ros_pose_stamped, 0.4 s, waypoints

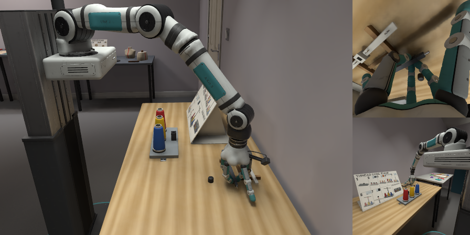R 638 -283 25, 1 9 -100, -100 1 -1, 9, tips 0 -13 146, 110 -36 132, 7 10 146, -6 10 147, -111 -36 131. Base. Camera 418 -1050 589, 2 92 -39, 100 -3 -2
pose: {position: {x: 0.6379, y: -0.2832, z: 0.0253}, orientation: {x: -0.704, y: 0.708, z: 0.030, w: 0.034}}
gripper: {position: 0.0087}
thumb: {thumb_x: 0.0000, thumb_y: -0.0132, thumb_z: 0.1463}
index: {index_x: 0.1099, index_y: -0.0355, index_z: 0.1320}
middle: {middle_x: 0.0070, middle_y: 0.0099, middle_z: 0.1460}
ring: {ring_x: -0.0064, ring_y: 0.0098, ring_z: 0.1468}
little: {little_x: -0.1110, little_y: -0.0361, little_z: 0.1308}
base: {forward: 0.0000, left: 0.0000, turn_left: 0.000}

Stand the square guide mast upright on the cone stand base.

pose: {position: {x: 0.6384, y: -0.2836, z: 0.0539}, orientation: {x: -0.704, y: 0.708, z: 0.030, w: 0.034}}
gripper: {position: 0.0000}
thumb: {thumb_x: 0.0000, thumb_y: 0.0090, thumb_z: 0.1320}
index: {index_x: 0.1002, index_y: -0.0322, index_z: 0.1402}
middle: {middle_x: -0.0033, middle_y: -0.0053, middle_z: 0.1347}
ring: {ring_x: 0.0051, ring_y: -0.0075, ring_z: 0.1337}
little: {little_x: -0.1015, little_y: -0.0329, little_z: 0.1388}
base: {forward: 0.0001, left: 0.0000, turn_left: 0.000}
